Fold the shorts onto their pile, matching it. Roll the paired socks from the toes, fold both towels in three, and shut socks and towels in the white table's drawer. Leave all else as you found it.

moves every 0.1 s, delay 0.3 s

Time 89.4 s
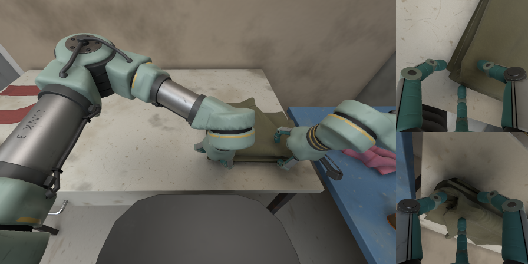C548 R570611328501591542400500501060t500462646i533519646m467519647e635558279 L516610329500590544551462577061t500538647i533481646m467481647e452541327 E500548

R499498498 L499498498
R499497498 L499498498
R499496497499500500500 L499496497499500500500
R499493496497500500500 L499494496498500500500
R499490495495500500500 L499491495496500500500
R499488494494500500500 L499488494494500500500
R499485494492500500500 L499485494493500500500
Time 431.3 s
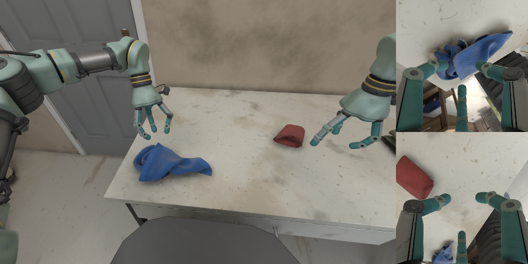C542 R603588339500600500469500405081t500470646i531518646m430540647e632537274 L466599358519590460598478497055t500535647i531482647m469482647e412541324 E506542

L501516494
L503516492500500500500
L503516490
L504514489
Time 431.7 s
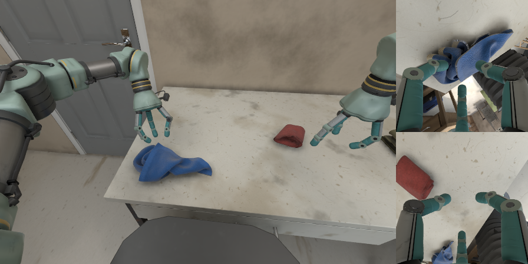C542 R603588339500600500469500405081t500470646i531518646m430540647e632537274 L466603358522587455597475498055t500535647i531482647m469482647e414544326 E506542

L504512490
L503509492
hold
hold
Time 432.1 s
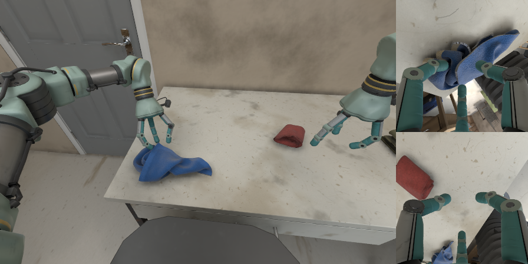C542 R603588339500600500469500405081t500470646i531518646m430540647e632537274 L467609355522587455597475498055t500535647i531482647m469482647e412548325 E506542

L500500498
hold
hold
Lt500496500i496502500m504502500
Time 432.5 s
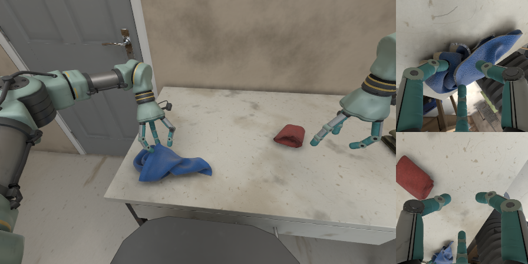C542 R603588339500600500469500405081t500470646i531518646m430540647e632537274 L468610354522587455597475498055t500535647i531482647m469482647e411549325 E506542

Lt500495500i496503500m505503500
Lt500495500i496503500
Lt500495500i496503500m505503500
Lt500495500i496502500m505503500
Lt500495500i496502500m505503500
Lt500495500i496502500m505503500
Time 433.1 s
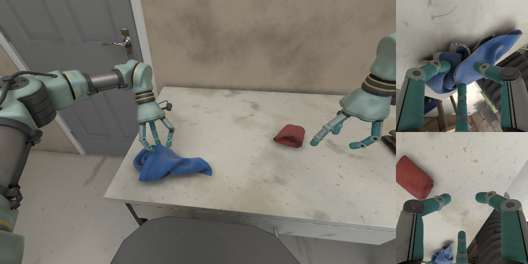C542 R603588339500600500469500405081t500470646i531518646m430540647e632537274 L468610354522587455597475498045t500530646i527485647m474485647e411549325 E506542

Lt500495500i496502500m505503500
Lt500495500i496502500m505503500
Lt500495500i496502500m505503500
Lt500495500i496502500m505503500
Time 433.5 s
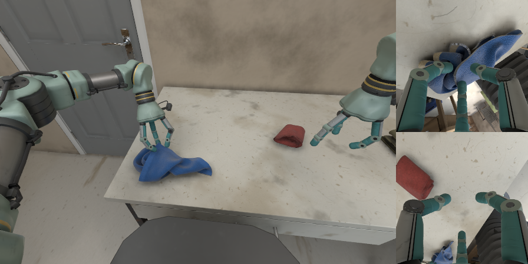C542 R603588339500600500469500405081t500470646i531518646m430540647e632537274 L468610354522587455597475498033t500524646i522487647m480488647e411549325 E506542

Lt500495500i496503500m505503500
Lt500495500i496503500m505503499
Lt500495500i495503500m506503499
Lt500495500i495502500m505503500
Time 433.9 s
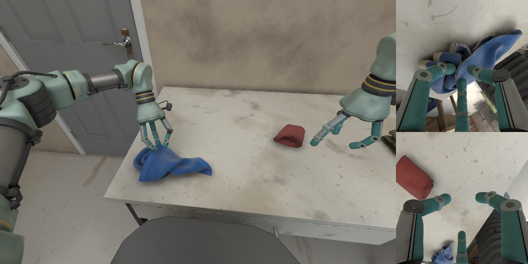C542 R603588339500600500469500405081t500470646i531518646m430540647e632537274 L468610354522587455597475498021t500517647i518490647m485492647e411549325 E506542

Lt500495500i495502500m504502500
Lt500495500i495503500m505502500
Lt500495500i495503500m505503500
Lt500495500i494504499m505503499
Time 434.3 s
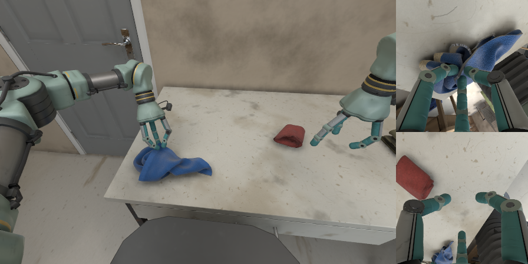C542 R603588339500600500469500405081t500470646i531518646m430540647e632537274 L468610354522587455597475498010t500512647i513492647m490495647e411549325 E506542

Lt500494500i493504499m507503499
Lt500493499i496502498m507503499
Lt500492496i489507494m510505495
Lt500481488i474516482m524513482
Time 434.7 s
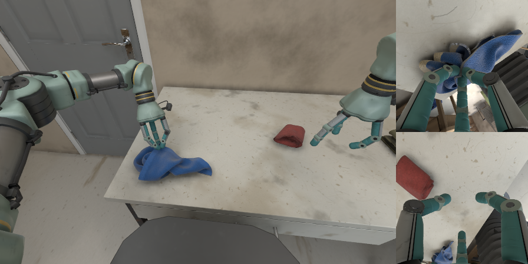C542 R603588339500600500469500405081t500470646i531518646m430540647e632537274 L468610354522587455597475498003t500507648i511493649m493497648e411549325 E506542

Lt500472480i464522470m534520469
Lt500469478i462523466m536521465
hold
hold
hold
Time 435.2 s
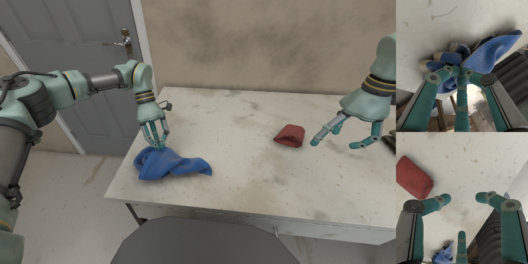C542 R603588339500600500469500405081t500470646i531518646m430540647e632537274 L468610354522587455597475498000t500505648i509494648m495497648e411549325 E506542

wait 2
L500495499501500500500
L500490500502500501500
L501483501503500502500
L502478502503500502500
L503474503504500502500
L503471504505500502500
L503470504505500503500
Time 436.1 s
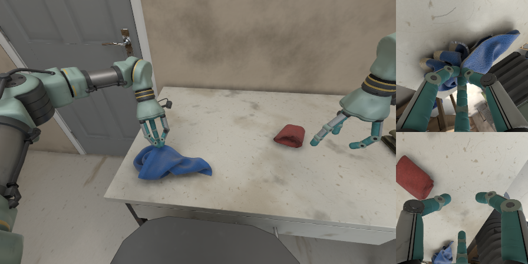C542 R603588339500600500469500405081t500470646i531518646m430540647e632537274 L468607354521588457597476498000t500505648i509494648m495497648e411548325 E506542

L503468504505500503500
L504469504505500503500
L503469503505500502500
L503471503505500502500
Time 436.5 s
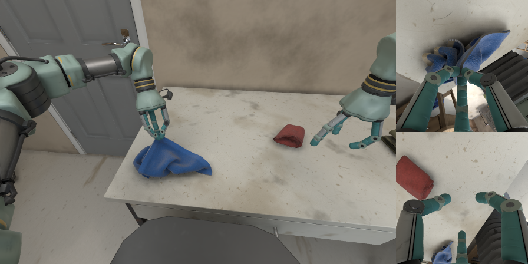C542 R603588339500600500469500405081t500470646i531518646m430540647e632537274 L469598356518591462598479497000t500505648i509494648m495497648e413541325 E506542

L502474503505500502500
L502479502504500502500
L501483501
L501489500
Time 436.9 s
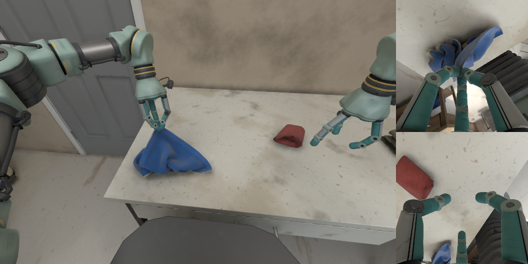C542 R603588339500600500469500405081t500470646i531518646m430540647e632537274 L471589358516593467598481496000t500505648i509494648m495497648e415535324 E506542

hold
hold
hold
hold
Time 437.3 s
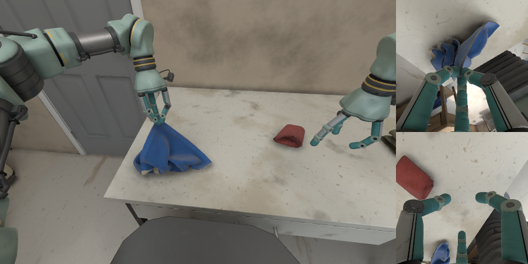C542 R603588339500600500469500405081t500470646i531518646m430540647e631537274 L471585359515594469598483495000t500505648i509494648m495497648e416532324 E506542

hold
L502495499502500500500
L506490499503500500500
L511484499505500500500
L515480499506500500500
L518476499507499500500
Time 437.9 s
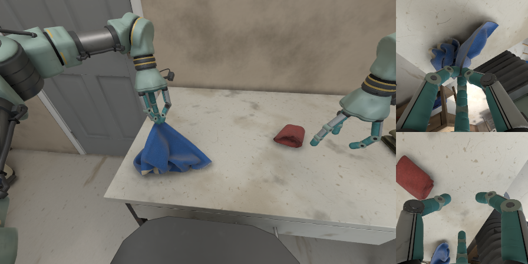C542 R603588339500600500469500405081t500470646i531518646m430540647e632537274 L472584359515594470598483495000t500505648i509494648m495497648e416531323 E506542

L520472499508499500500
L521470499508499500500
L522470499508499500500
L522469499509499500500
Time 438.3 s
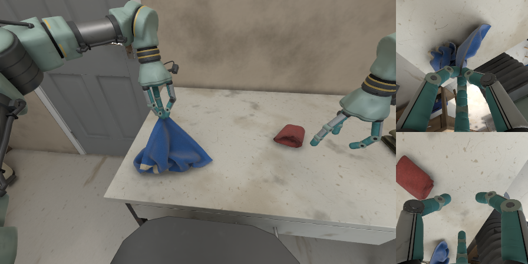C542 R603588339500600500469500405081t500470646i531518646m430540647e631537274 L477578359515596476598483494000t500505648i509494648m495497648e418527323 E506542

L522470500509499500500
L520472500508500500500
L518476499507500499500
L514480499506500499500
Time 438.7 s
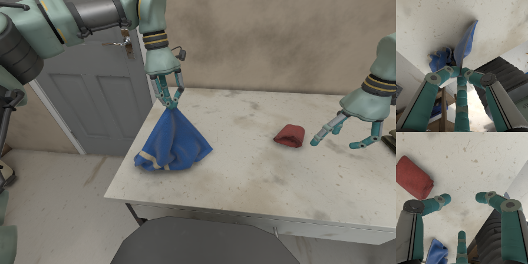C542 R603588339500600500469500405081t500470646i531518646m430540647e631537274 L483570359515598484599484494000t500505648i509494648m495497648e421523322 E506542

L511484499
L506489499503499500500
hold
hold
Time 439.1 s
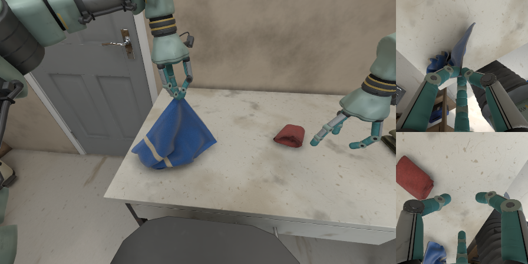C542 R603588339500600500469500405081t500470646i531518646m430540647e631537274 L489563360515598492598484493000t500505648i509493648m495497648e426518321 E506542

hold
hold
hold
hold
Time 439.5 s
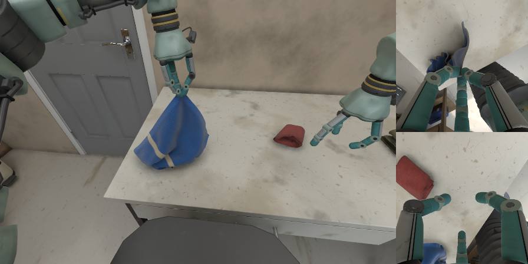C542 R603588339500600500469500405081t500470646i531518646m430540647e631537274 L490561360515599493599484493000t500505648i509493648m495497648e426517321 E506542

R499497499 L499498499
R499492499e498494503 L499493499e503495501
R499485499e498487503 L499486499e503488501
R499477499e498479503 L499477498e503480501
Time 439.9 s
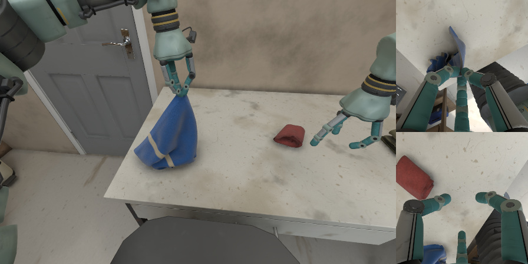C542 R603588339500600500469500405081t500470646i531518646m430540647e631537274 L490561360515599493599484493000t500505648i509493648m495497648e426517321 E506542

R499469499e498473503 L499470498e504474501
R499466498e498470503 L499466498e504471501
R499465499e498469503 L499465499e504470501
R499467499e498470503 L498467499e503470501
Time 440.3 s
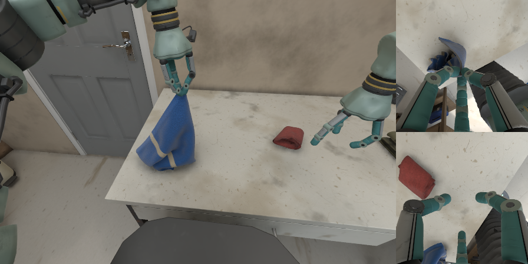C542 R603587339500600500469500405081t500470646i531518646m430540647e631537274 L490560360515599493599484493000t500505648i509493648m495497648e427517321 E506542

R499469499e498471503 L498469499e503471501
R499471499e498473503 L498472499e503473501
R499473499e498474503 L499474499e503475502
R499473499e498474503 L499473499e503475502
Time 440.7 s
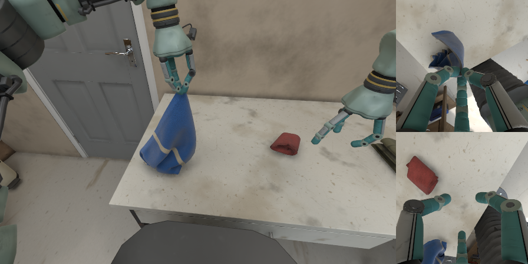C542 R603586339500600500469500405081t500470646i531518646m430540647e631536274 L490559360515599493599484493000t500505648i509493648m495497648e427516320 E506542

R499472499e498474503 L499473498e503475502
R499472499e498474503 L499472498e503475502
R498472499e498474503 L499472498e503475502
R498471499e498473503 L498472499e503474502
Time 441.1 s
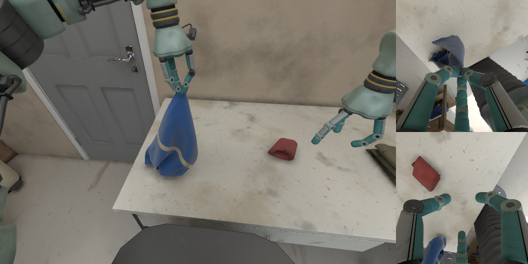C542 R603586339500600500469500405081t500470646i531518646m430540647e631536274 L490559360515599493599484493000t500505648i509493648m495497648e427516320 E506542

R498471499e498473503 L498472499e503474502
R499474498e499475503 L498475499e502475502
R499479498e500478503 L499479499e501479503
L499487498
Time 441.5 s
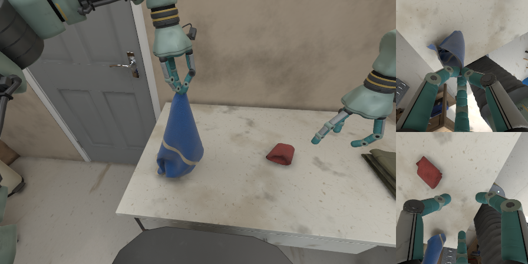C542 R603586339500600500469500405081t500470646i531518646m430540647e631535274 L490559360515599493599484493000t500505648i509493648m495497648e427516320 E506542

R499493499
hold
hold
hold
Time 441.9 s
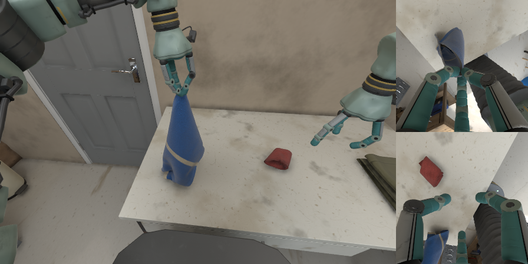C542 R603588339500600500469500405081t500470646i531518646m430540647e631537274 L490561360515599493599484493000t500505648i509493648m495497648e427517321 E506542

hold
hold
hold
hold
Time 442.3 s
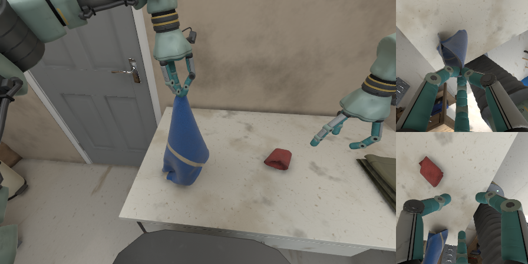C542 R603588339500600500469500405081t500470646i531518646m430540647e631537274 L490561360515599493599484493000t500505648i509493648m495497648e426517321 E506542

hold
hold
hold
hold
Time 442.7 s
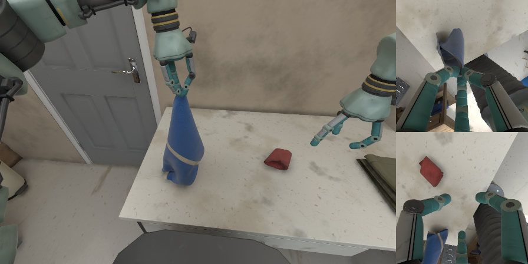C542 R603588339500600500469500405081t500470646i531518646m430540647e631537274 L490561360515599493599484493000t500505648i509493648m495497648e426517321 E506542

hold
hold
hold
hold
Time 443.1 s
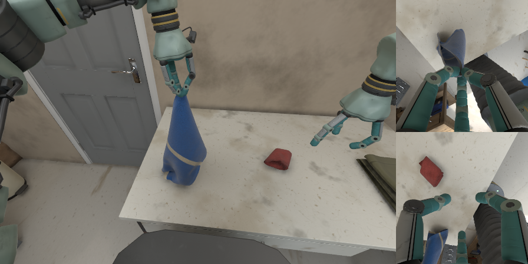C542 R603588339500600500469500405081t500470646i531518646m430540647e631537274 L490561360515599493599484493000t500505648i509493648m495497648e426517321 E506542

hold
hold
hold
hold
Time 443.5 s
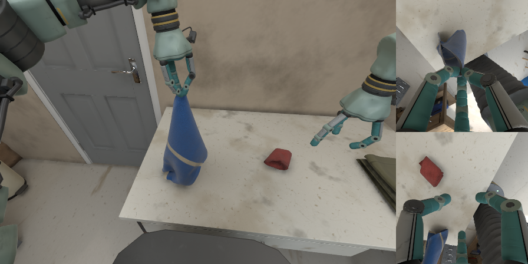C542 R603588339500600500469500405081t500470646i531518646m430540647e631537274 L490561360515599493599484493000t500505648i509493648m495497648e426517321 E506542

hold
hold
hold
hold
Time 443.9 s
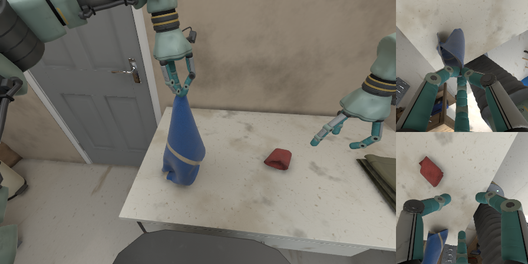C542 R603588339500600500469500405081t500470646i531518646m430540647e631537274 L490561360515599493599484493000t500505648i509493648m495497648e426517321 E506542

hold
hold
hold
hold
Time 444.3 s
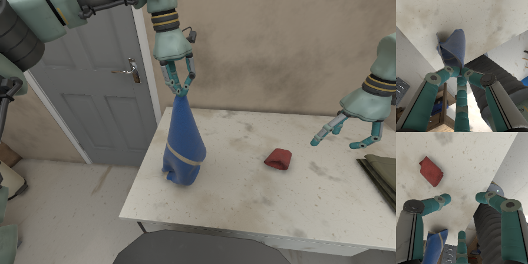C542 R603588339500600500469500405081t500470646i531518646m430540647e631537274 L490561360515599493599484493000t500505648i509493648m495497648e426517321 E506542

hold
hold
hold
L498494498500501500500
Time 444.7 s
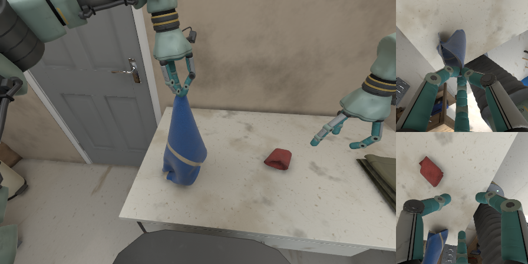C542 R603587339500600500469500405081t500470646i531518646m430540647e631537274 L490561360515599493599484493000t500505648i509493648m495497648e426517321 E506542

L498489497
L497482495500502500500
L497478494501503501500
L496474493501504501500
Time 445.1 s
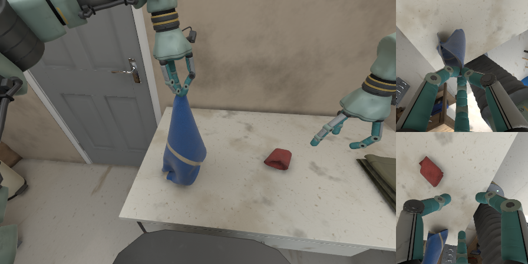C542 R603588339500600500469500405081t500470646i531518646m430540647e631537274 L490560359515599493598484493000t500505648i509493648m495497648e427516320 E506542

L496471492501505502500
L496470492501505502500
L496469491502506502500
L496469491502506502500
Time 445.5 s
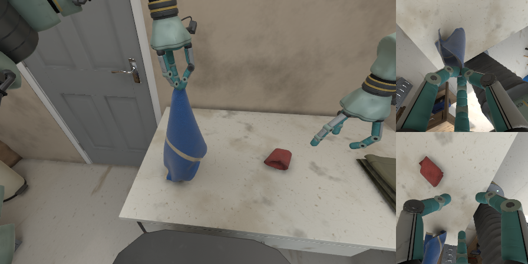C542 R603587339500600500469500405081t500470646i531518646m430540647e631537274 L490554358514599493598485490000t500505648i509493648m495497648e427513319 E506542

L495470490502507502500
L495471490502507502500
L495474490502508502500
L495478490502508502500
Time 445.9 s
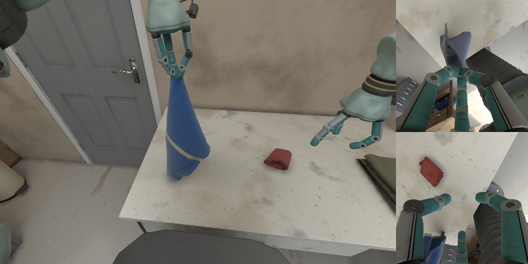C542 R603587339500600500469500405081t500470646i531518646m430540647e631537274 L488544356511599494598488483000t500505648i509493648m495497648e430505315 E506542

L495482490502508502500
L494486490502509502500
L494489490502511501500
L494491490501513501500
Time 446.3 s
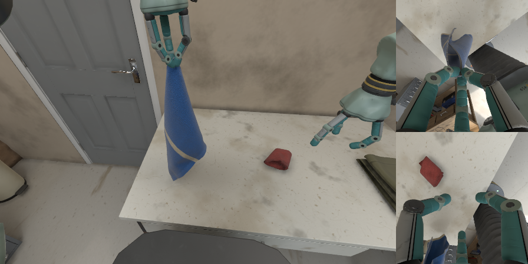C542 R603587339500600500469500405081t500470646i531518646m430540647e631537274 L487537353509599495596490474000t500505648i509493648m495497648e431500311 E506542

L494492489501515501500
L493492489501517501500
L493492488501518501500
L493493488501520500500
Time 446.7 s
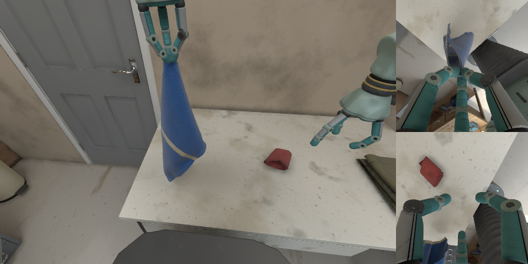C542 R603587339500600500469500405081t500470646i531518646m430540647e631537274 L486534351507600496592492462000t500505648i509493648m495497648e431498309 E506542

L493493487501522500500
L493494487502523501500
L492494487502524501500
L492494487502525501500
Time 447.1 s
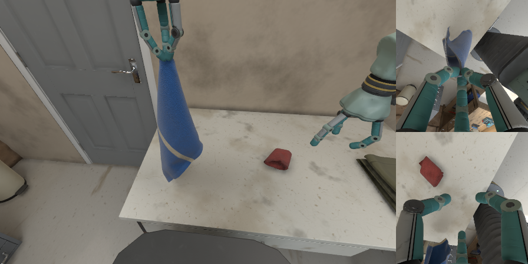C542 R603587339500600500469500405081t500470646i531518646m430540647e631537274 L484532347505600496583493444000t500505648i509493648m495497648e429496307 E506542

L492494488501525501500
L493494488501525501500
L493495488501525501500
L493495488502525501500
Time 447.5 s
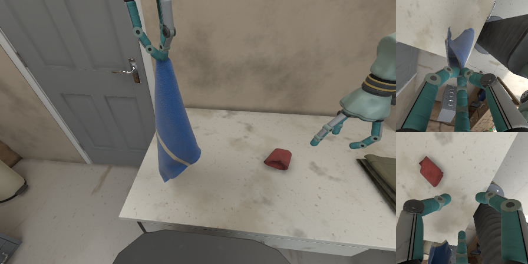C542 R603587339500600500469500405081t500470646i531518646m430540647e631537274 L482530344503600496565495424000t500505648i508492648m495497648e427494304 E506542

L493495488502525501500
L493496489502524500500
L493496489501523500500
L494496490501521500500
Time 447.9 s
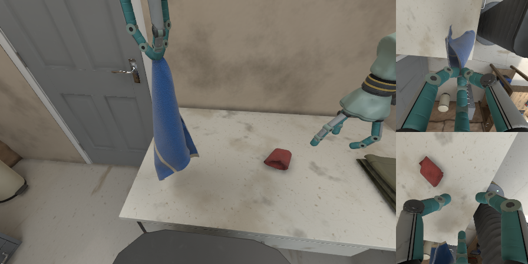C542 R603588339500600500469500405081t500470646i531518646m430540647e631537274 L480529341501600497543497410000t500505648i508492648m495497648e425493302 E506542

L494497490501519501500
L495497491501517501500
L495498492501515501500
L496498493501513500500
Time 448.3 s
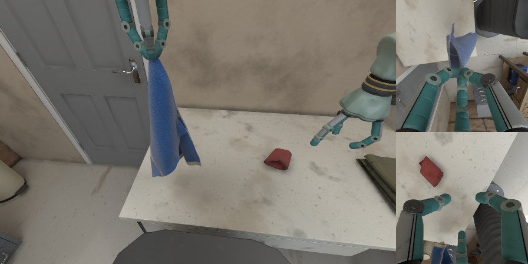C542 R603587339500600500469500405081t500470646i531518646m430540647e631537274 L479528338501600499521498402000t500505648i508492648m495497648e423492300 E506542

L496498495501511500500
L497498496
L497498497500504500500
L498499498
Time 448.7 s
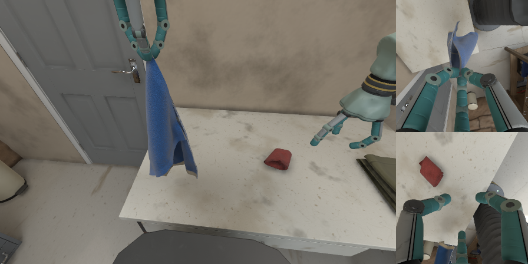C542 R603588339500600500469500405081t500470646i531518646m430540647e631537274 L478528336500600500506500400000t500505648i507492648m495497648e421491299 E506542

hold
hold
hold
hold
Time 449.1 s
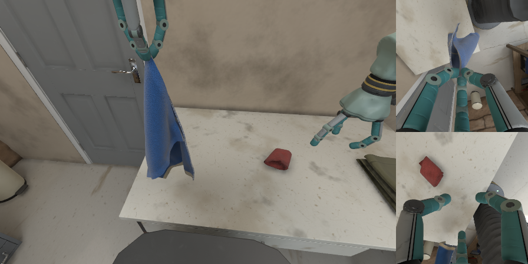C542 R603587339500600500469500405081t500470646i531518646m430540647e631537274 L477528336500600500502500400000t500505648i507492648m495497648e421491299 E506542

hold
hold
hold
hold
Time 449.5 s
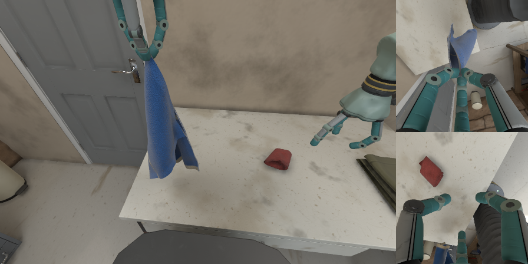C542 R603587339500600500469500405081t500470646i531518646m430540647e631537274 L477528336500600500502500400000t500505648i507492648m495497648e421491299 E506542

hold
hold
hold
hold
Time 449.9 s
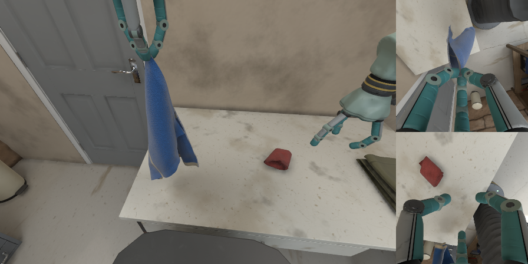C542 R603587339500600500469500405081t500470646i531518646m430540647e631537274 L477528336500600500502500400000t500505648i507492648m495497648e421491299 E506542

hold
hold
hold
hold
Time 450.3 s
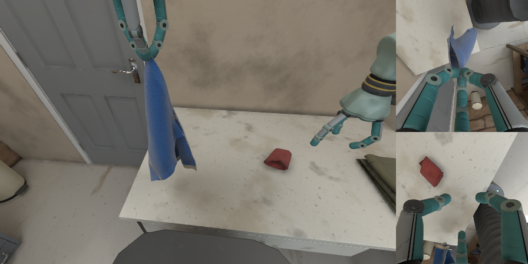C542 R603587339500600500469500405081t500470646i531518646m430540647e631537274 L477528336500600500502500400000t500505648i507492648m495497648e421491299 E506542

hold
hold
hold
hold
